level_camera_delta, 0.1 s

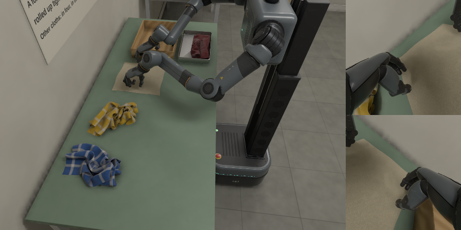R -167 923 1300, 0 100 0, -99 0 15, 40, tips 17 19 124, 26 75 125, 6 75 125, -13 41 67. L -201 924 1088, -1 100 0, 99 1 -15, 40, tips 17 -18 124, 26 -75 125, 6 -75 124, -13 -40 67. Base. Camera 963, 1 73 68, 100 -1 0

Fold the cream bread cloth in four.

R500502500500500500500t500500500i500500500m500500500r500500500 L500502500500500500500t500500500i500500500r500500500 B500500500
